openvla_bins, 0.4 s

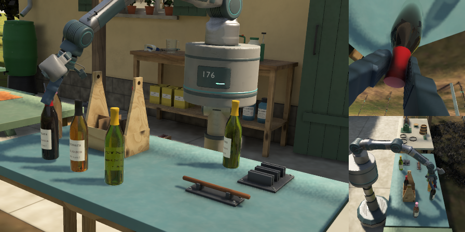R -430 -53 1411, -46 87 14, 16 24 -96, 25. Base. Camera 514, 4 -97 -23

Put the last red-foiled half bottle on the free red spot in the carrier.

139 87 131 127 164 136 0 128 128 128
